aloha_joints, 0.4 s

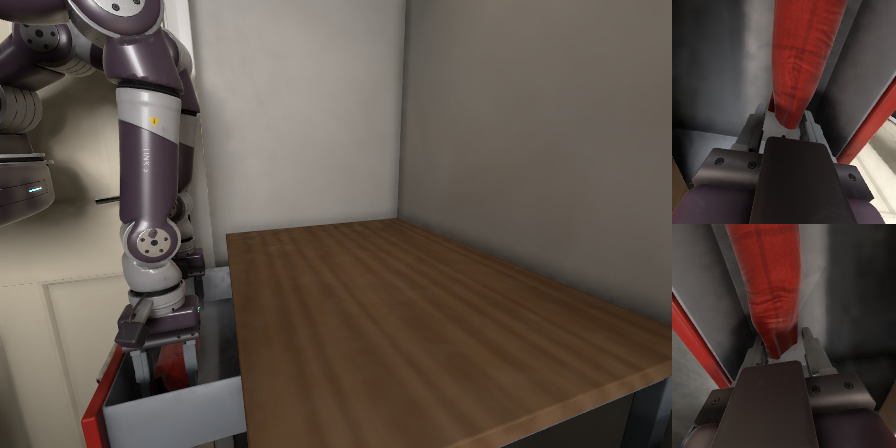R joints -18 57 23 107 -1 -7 -74, 343 -94 801, -1 0 -100, 100 5 -1, 50. L joints -9 52 32 106 -1 -10 -77, 333 147 801, 0 0 -100, -100 -6 0, 50. Torso joints 796. Base. Camera 456 -558 1141, 29 93 -24, 95 -30 -1
[-0.151, 0.916, 0.551, 1.851, -0.010, -0.177, -1.347, 0.53, -0.323, 0.996, 0.403, 1.864, -0.010, -0.118, -1.291, 0.53, 0.796, 0.000, 0.000, 0.000]

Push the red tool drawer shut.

[-0.150, 0.687, 0.515, 2.019, -0.023, -0.080, -1.335, 0.53, -0.323, 0.777, 0.370, 2.021, -0.036, -0.021, -1.265, 0.53, 0.796, 0.000, 0.000, 0.000]
